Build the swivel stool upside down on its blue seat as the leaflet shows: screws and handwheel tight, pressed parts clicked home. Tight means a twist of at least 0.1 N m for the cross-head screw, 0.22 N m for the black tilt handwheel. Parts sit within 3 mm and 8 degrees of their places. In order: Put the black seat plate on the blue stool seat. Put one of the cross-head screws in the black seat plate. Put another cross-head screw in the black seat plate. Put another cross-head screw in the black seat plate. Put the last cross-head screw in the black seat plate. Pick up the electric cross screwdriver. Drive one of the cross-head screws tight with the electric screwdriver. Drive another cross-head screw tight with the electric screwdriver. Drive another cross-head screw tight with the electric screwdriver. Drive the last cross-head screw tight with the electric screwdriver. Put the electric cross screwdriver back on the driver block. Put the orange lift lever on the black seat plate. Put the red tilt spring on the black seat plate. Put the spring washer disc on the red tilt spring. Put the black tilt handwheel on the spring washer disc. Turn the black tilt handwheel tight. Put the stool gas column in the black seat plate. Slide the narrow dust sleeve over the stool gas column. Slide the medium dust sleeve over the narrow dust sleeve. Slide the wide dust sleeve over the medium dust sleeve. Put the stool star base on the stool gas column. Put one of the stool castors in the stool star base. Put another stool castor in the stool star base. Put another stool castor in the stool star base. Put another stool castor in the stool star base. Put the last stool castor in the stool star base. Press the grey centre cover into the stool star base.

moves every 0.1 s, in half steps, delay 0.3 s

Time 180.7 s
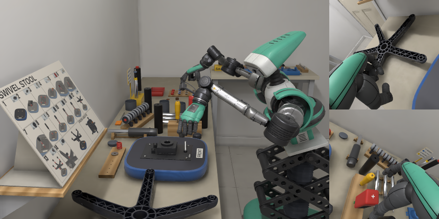C519 R535624709493600503408493538088t515494624i524595626m506598625r490540566l478539560e597609769 L520635567493600502558502581011t518471606i517435608m507457574r490460566l479461559e602618538

R486504533522496506500t500507499i500495500m500495500
R491502523513498504500t500504500i500498500m500498500
Rt501520499i499491499m500489498r500501498l501501498
R499500502502498501500t500503500i500498500m500498500r500501500l501500500
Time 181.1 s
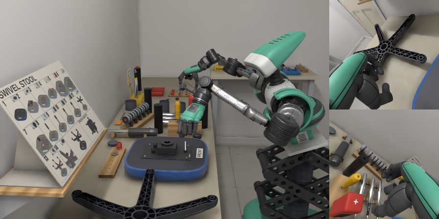C519 R530625720487597522407481530064t515504624i524583625m506584625r490540566l478539560e600610772 L520635567493600502558502581011t518471606i517435608m507457574r490460566l479461559e602618538

R500500500t500510500i500495500m500496500r500500499l500500499
Rt500495500i501504500m500504501r500500501l500500501
hold
Ri500503500 B503500500
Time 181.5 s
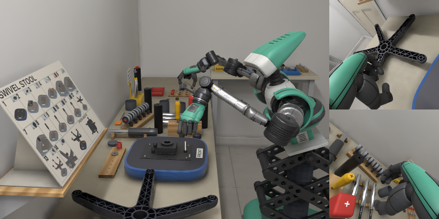C519 R529625723485595528407477527043t515518624i523576625m506576624r490541565l479539559e601611773 L520635567493600502558502581011t518471606i517435608m507457574r490460566l479461559e602618538

Rt500498500 B508500500
B514500500
B519500500
B524500500
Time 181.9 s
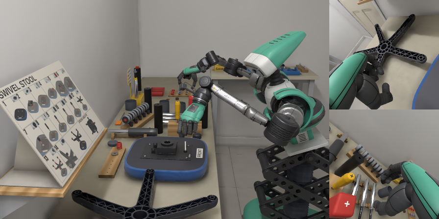C519 R529625723485595528407477527051t515514624i524580625m506580625r490541566l479539560e601611773 L520635567493600502558503581011t518471606i517435608m507457574r490460566l479461559e601618538

B528500500
B531501500
B534501500
B536500500
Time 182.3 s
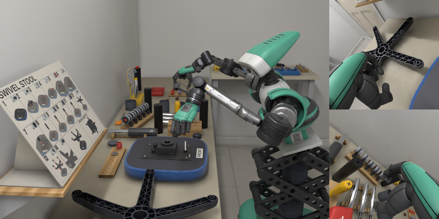C519 R521625724485595528407477527052t515513624i523580625m506580625r490541566l479539560e593611774 L512635568493600502558503581011t518471606i517435608m507457574r490460566l479461559e594618539

B536500501
B536500500
B536500500
B534501500
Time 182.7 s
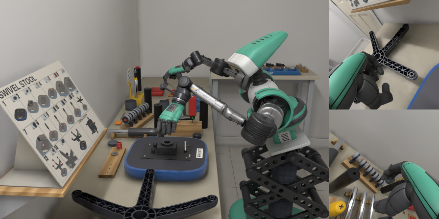C519 R507625725485595528407477527052t515513624i523580625m506580625r490541566l479539560e579611775 L497635569493600502558502581011t518471606i517435608m507457574r490460566l479461559e579618540

B531501500
B527500500
B523500500
B518500500
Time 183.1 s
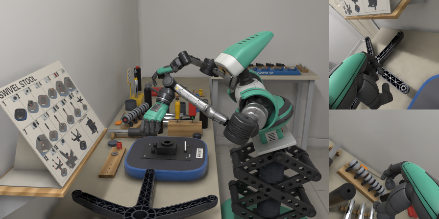C519 R491625726485595528407477527052t515513624i523580625m506580625r490541566l479539560e563611776 L482635571493600502558503582011t518471606i517435608m507457574r490460566l479461559e564618541

B513500500
B508500501
hold
hold
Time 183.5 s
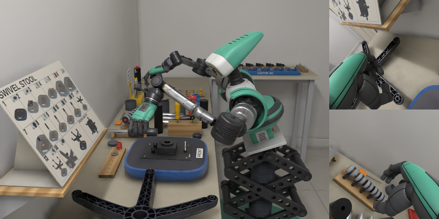C519 R481625727485595528407477527052t515513624i523580625m506580625r490541566l479539560e553611777 L472635572493600502558502581011t518471606i517435608m507457574r490460566l479461559e554618542

hold
hold
hold
R488508507
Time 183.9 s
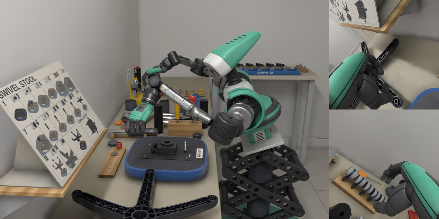C519 R479625727485595528406477527052t515513624i523580625m506580625r490541566l479539560e551611777 L470635572493600502558502582011t518471606i517435608m507457574r490460566l479461559e552618542

R475516519500498500500
R458530531497494501500
R443542541497492501500
R433548548497492501500
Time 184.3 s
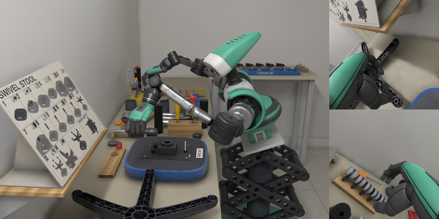C519 R478626727485595528406477527052t515513624i523580625m506580625r490541566l479539560e551611777 L470635572493600502558502582011t518471606i517435608m507457574r490460566l479461559e552618542

R429550550497492501500
R429550550497492501500e501518503
R427552550497492501500e499518502
R427552550496492503500e493518497
